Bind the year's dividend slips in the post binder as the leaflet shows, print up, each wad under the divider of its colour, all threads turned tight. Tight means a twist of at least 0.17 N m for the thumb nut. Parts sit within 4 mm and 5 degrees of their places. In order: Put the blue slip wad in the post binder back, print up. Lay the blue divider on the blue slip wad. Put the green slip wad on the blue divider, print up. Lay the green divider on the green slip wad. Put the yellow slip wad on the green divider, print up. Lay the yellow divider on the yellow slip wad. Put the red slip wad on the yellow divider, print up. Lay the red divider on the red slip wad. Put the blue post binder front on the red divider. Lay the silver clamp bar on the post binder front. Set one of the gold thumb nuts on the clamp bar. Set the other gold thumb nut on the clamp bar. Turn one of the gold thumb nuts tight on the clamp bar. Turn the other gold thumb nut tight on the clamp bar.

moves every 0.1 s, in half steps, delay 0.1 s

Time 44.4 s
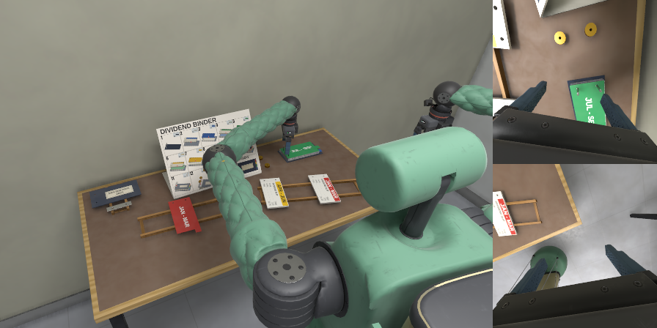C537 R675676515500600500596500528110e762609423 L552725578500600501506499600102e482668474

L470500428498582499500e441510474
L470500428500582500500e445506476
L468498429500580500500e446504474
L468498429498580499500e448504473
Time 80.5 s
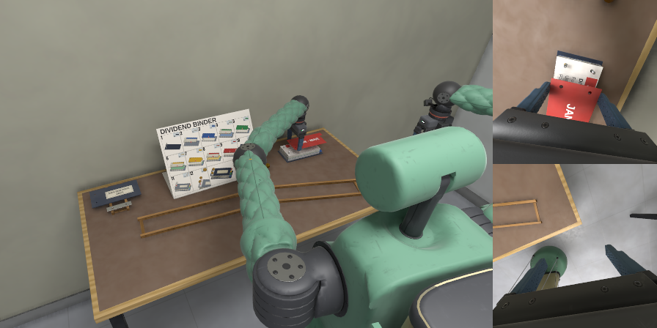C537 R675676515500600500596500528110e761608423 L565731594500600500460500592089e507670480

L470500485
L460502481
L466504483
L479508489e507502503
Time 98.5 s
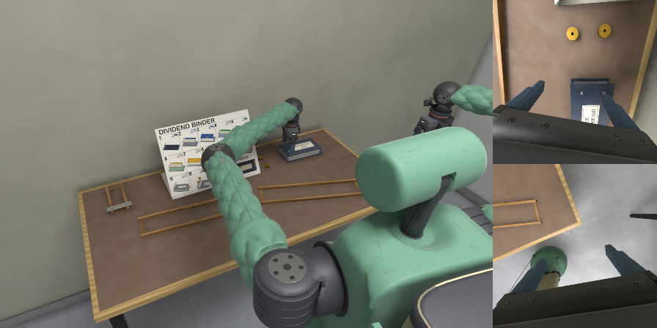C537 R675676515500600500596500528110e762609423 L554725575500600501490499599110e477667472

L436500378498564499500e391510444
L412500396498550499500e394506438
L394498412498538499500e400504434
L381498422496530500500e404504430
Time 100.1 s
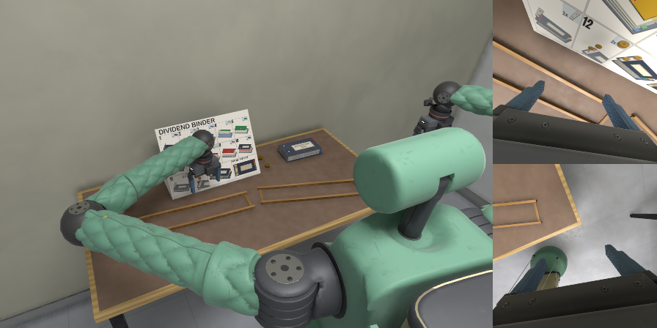C537 R675676515500600500596500528110e762609423 L461725506500600500579500561110e399663396

L376498444500518500500
L370498452499516502500
L366498463499514502500
L367498479500508500500e492494459
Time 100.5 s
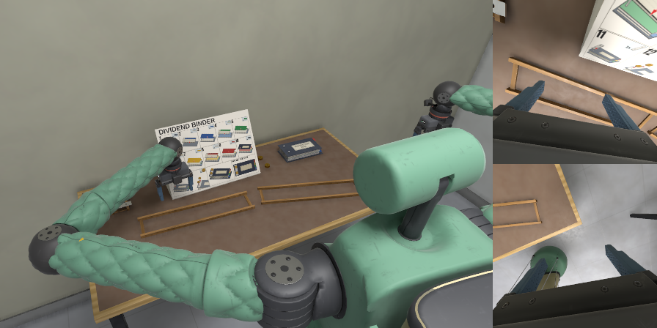C537 R675676515500600500596500528110e762609423 L433725494500600500587500549110e392661374

L362500490500504500500e495492476
L366504498e499500493
L366512502e501508503
L374528504e502510510
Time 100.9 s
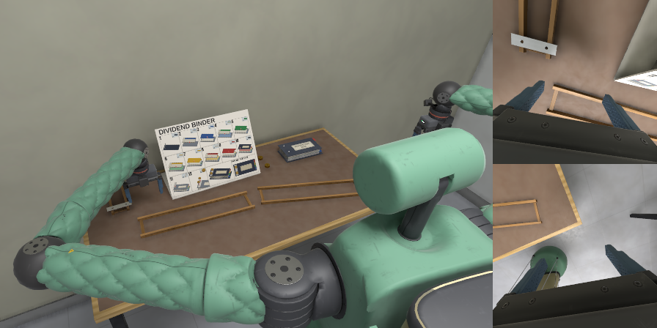C537 R675676515500600500596500528110e762609423 L404726491501600500589500545110e390660366

L394542504e504512521
L419540501
L452526501
L478514501
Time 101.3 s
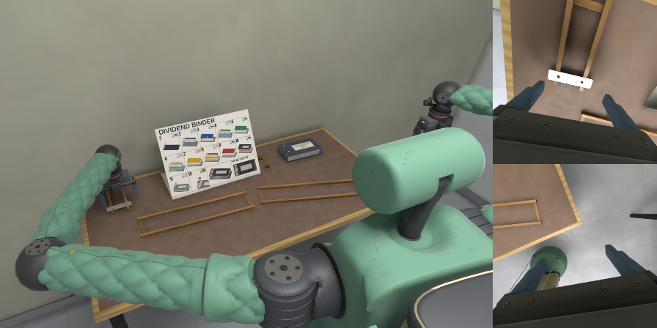C537 R675676515500600500596500528110e762609423 L380734492501600500589499546110e391662367

hold
L503496499
hold
hold
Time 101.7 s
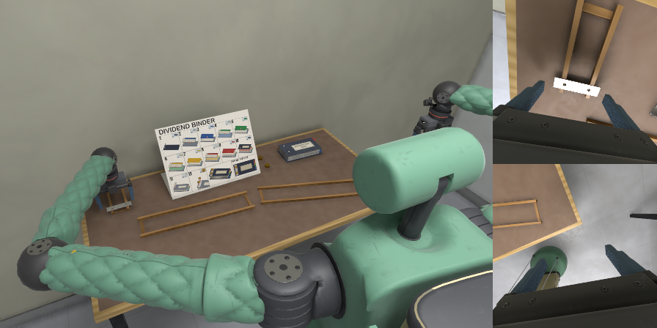C537 R675676515500600500596500528110e762609423 L377736492500600500589500546110e391663367

hold
L502498501
L504498502
hold
L503496499
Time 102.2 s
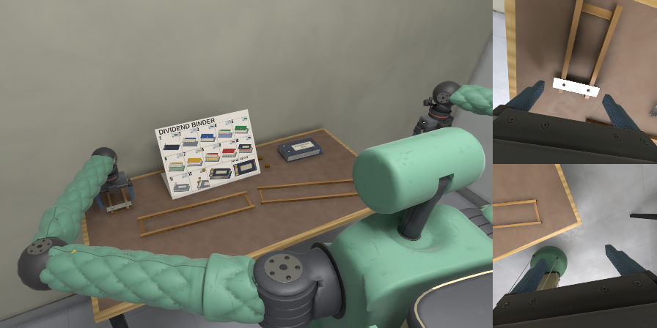C537 R675676515500600500596500528110e762609423 L377736493500600500589500546110e391663368

hold
hold
L502510501500502500500
L502522501
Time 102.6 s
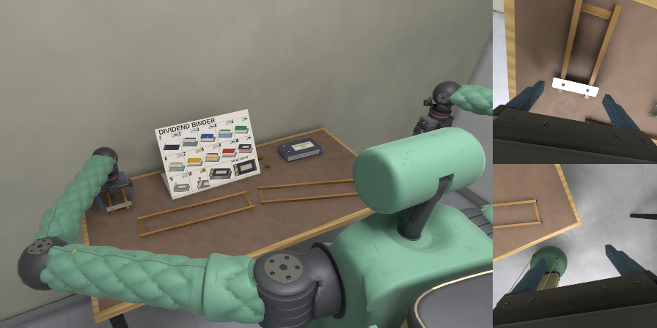C537 R675676515500600500596500528110e762609423 L378736493500600500589500546110e391663368

L503526499500502500500
L501520498
L502510501
hold
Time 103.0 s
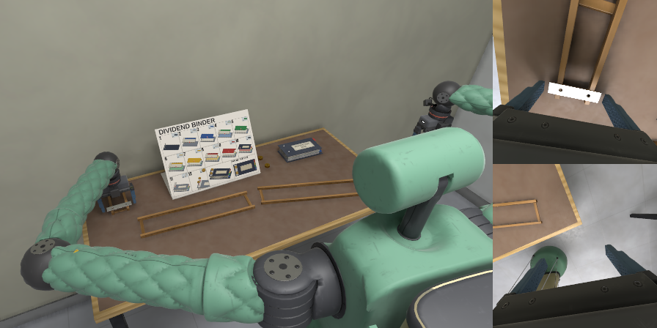C537 R675676515500600500596500528110e762609423 L378742493500600500590500544110e391665369

L501496498
L502496496500500500481
hold
hold
hold
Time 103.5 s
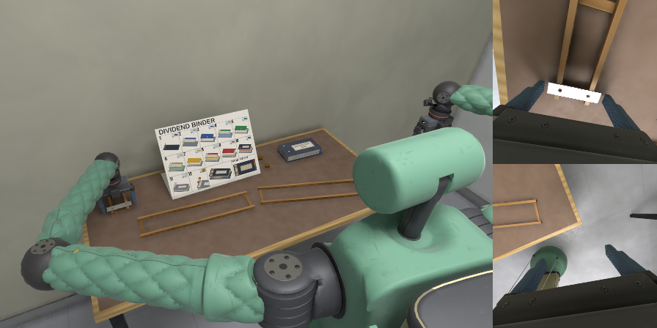C537 R675676515500600500596500528110e762609423 L378742493500600500590500544110e391665369

hold
hold
L501496498500500500494
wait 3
L500474500
L503448497500502500500
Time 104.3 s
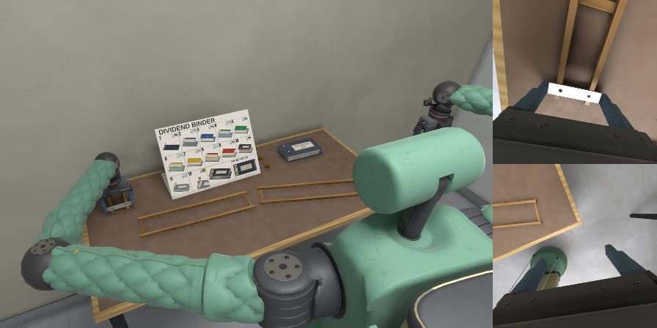C537 R675676515500600500596500528110e762609423 L378742493500600500590500544096e391665369

L524422484500506500500
L552416470500510500500e494470473
L584442452500518500500
L611474442500524500500
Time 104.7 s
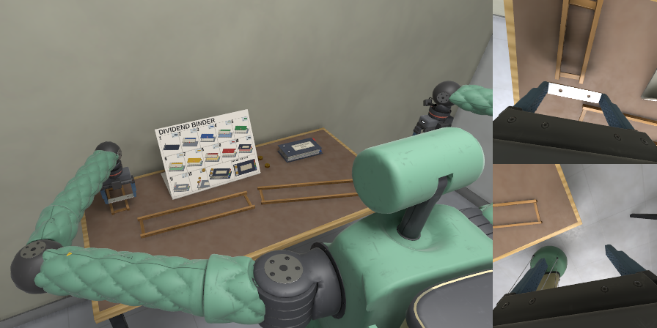C537 R675676515500600500596500528110e762609423 L386726489500600500592500539096e390660364

L625496450500526500500
L632500468498530499500
L631500496499530497500
L633500521499532497500e507508560
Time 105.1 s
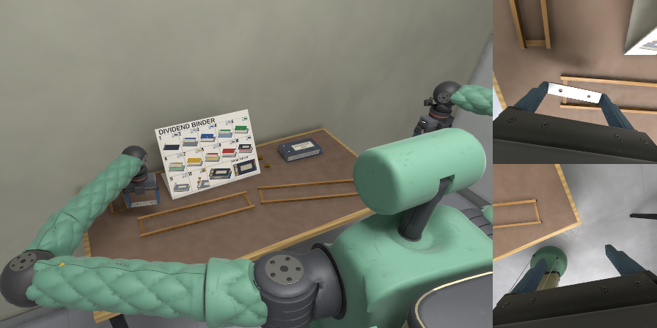C537 R675676515500600500596500528110e762609423 L412725480499600500598501519096e389660356

L633500541498532499500e512506588
L623498554500530500500e517506601
L621498557500530500500
L624496561501532498500
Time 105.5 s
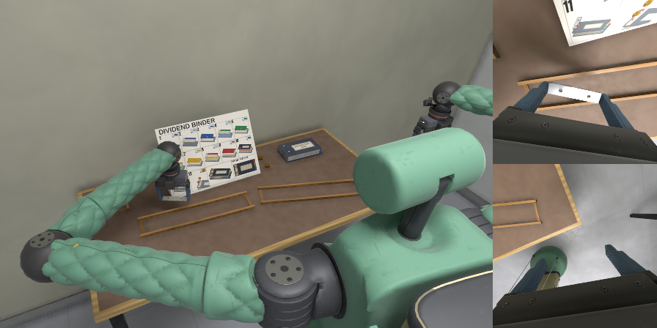C537 R675676515500600500596500528110e762609423 L440726490500600500600500496096e391661371

L618498558501530498500e535512614
L618496558500530500500e540510614
L618496558500530500500e546510614
L619498557501530498500e551508612
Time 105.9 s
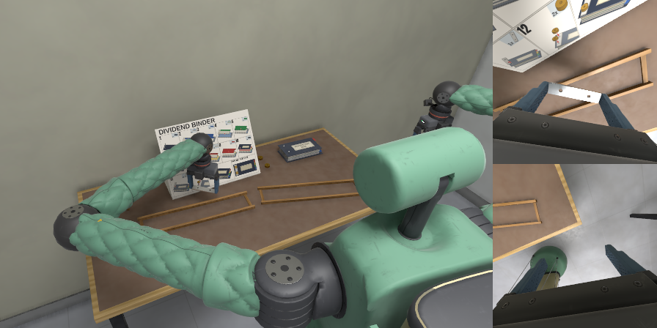C537 R675676515500600500596500528110e762609423 L467725504499600499596500472096e398663395

L617498556503530499500
L620498559502530501500
L620496559500530500500e575510614
L620496559501530498500e579504609
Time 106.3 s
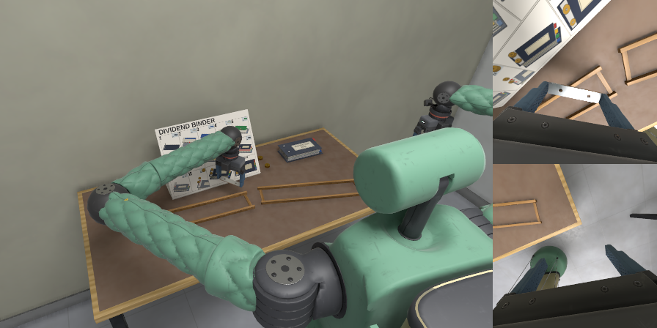C537 R676676515500600500596500528110e762609423 L493725517499600500587500452096e410664418

L620496559501530498500e585504605
L617496558503530499500e588506598
L616496559503530499500
L615498566500530500500
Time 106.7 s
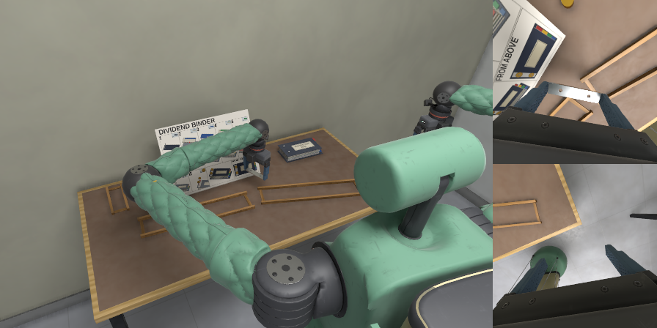C537 R676676515500600500596500528110e762609423 L519725531500600500574500433096e427664440

L606498577500530500500
L594496589503528499500e613500582
L580496603503528499500
L566496614502526501500
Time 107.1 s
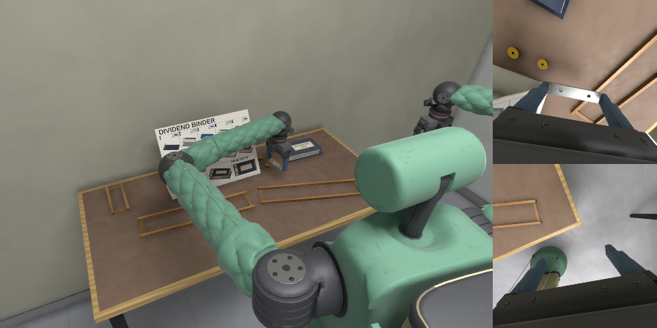C537 R676677515500600500596500528110e762609423 L542726550500600499557499418096e449665458

L553500617502522501500
L549502622503520499500e645502563
L543508617503514499500e651504555
L539514605504510500500e651510544
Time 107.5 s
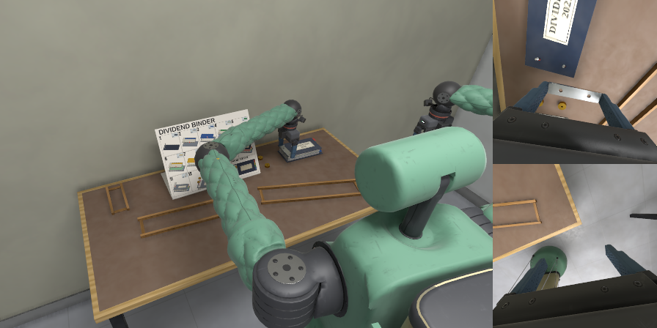C537 R676676515500600500596500528110e762609423 L553726573500600498544498410096e476664472

L531516579
L515510550
L500504524502500501500
hold
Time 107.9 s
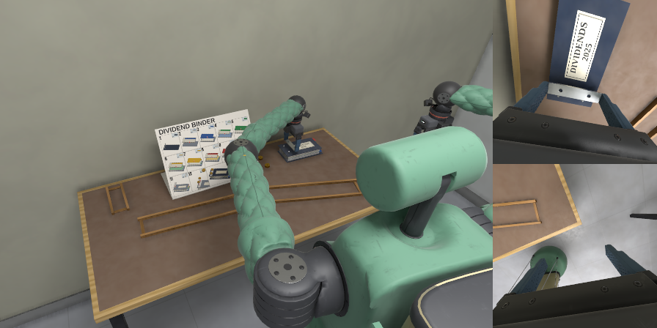C537 R676676515500600500596500528110e761608423 L561730592500600499540499408096e500665479

L495496498
hold
hold
hold
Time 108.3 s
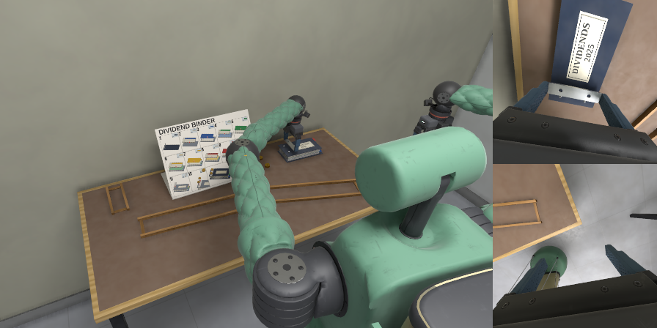C537 R675676515500600500596500528110e761608423 L560730592500600500539500408096e501665479

L495496496
L494496493
hold
hold
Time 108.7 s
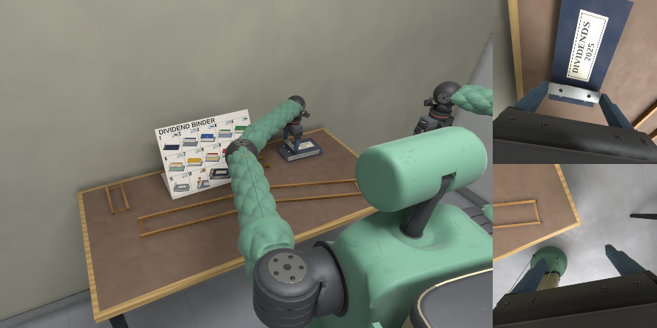C537 R676676515500600500596500528110e762608423 L560730592500600500540500408096e500666479

hold
L484500491
L470504485
L473508486
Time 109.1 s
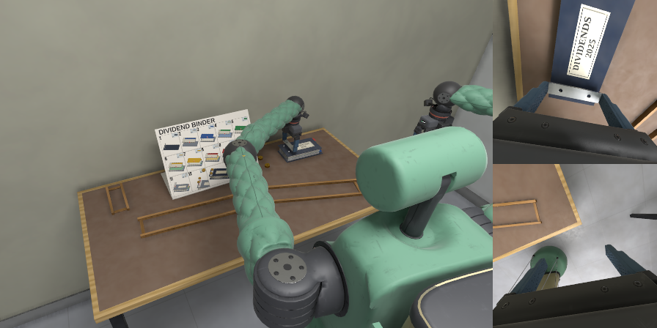C537 R676676515500600500596500528110e761609423 L558731591500600500540500408096e499666479

L484508491
L495510496
L499510497
L499510497
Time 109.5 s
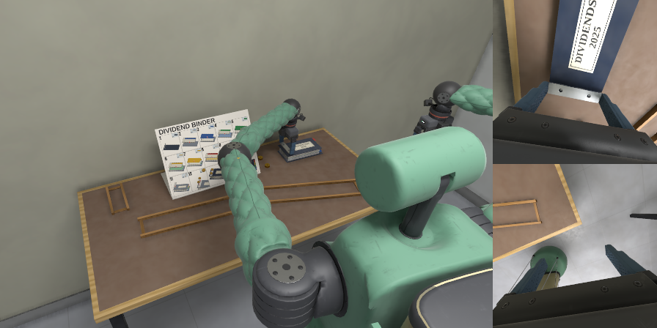C537 R676676515500600500596500528110e762609423 L555734590500600500540500408096e494668478

L497510497
hold
hold
L500498496
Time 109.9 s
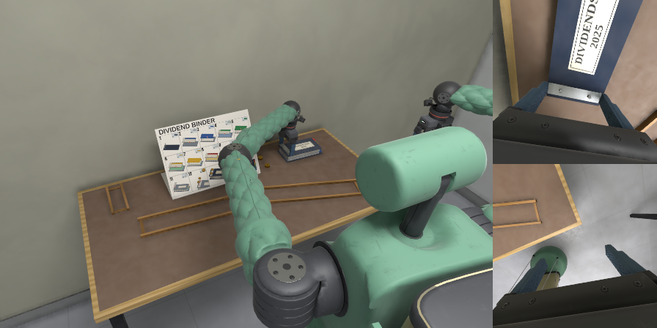C537 R675676515500600500596500528110e762609423 L555736590500600500540500408096e495669478

hold
hold
L499498497
L499498497500500500512
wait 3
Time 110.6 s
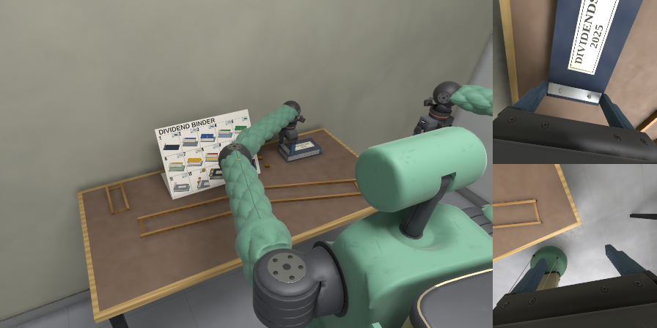C537 R676676515500600500596500528110e762609423 L555736590500600500540500408107e495669478

L499486497
L499464497e520484504
L485444485502500501480e491474500
L463430464e452474490
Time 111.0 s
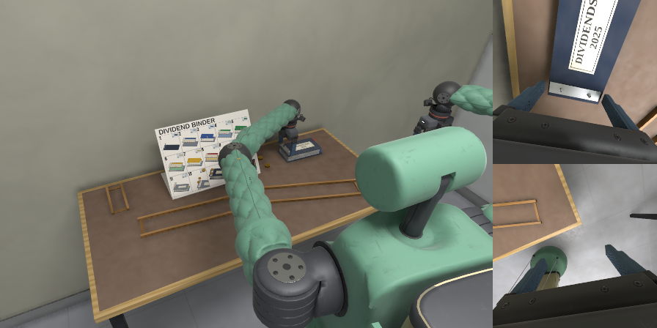C537 R676676515500600500596500528110e762609423 L555733590500600500540500408108e494667478

L436446441501498498460e414482477
L418482423499496497467
L415520421498498499475
L424552430
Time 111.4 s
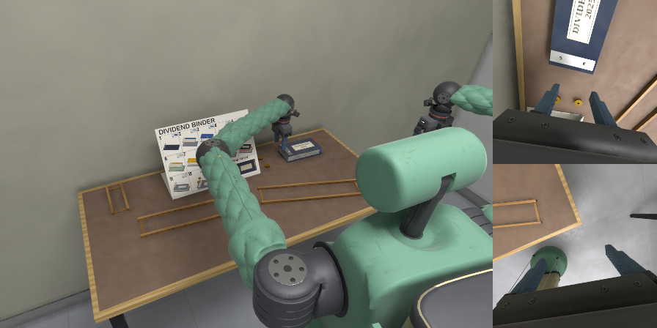C537 R675676515500600500596500528110e761609423 L546723581500600501540501409057e473662472

L448562449
L471554467498498499500e479530484
L486532483
hold
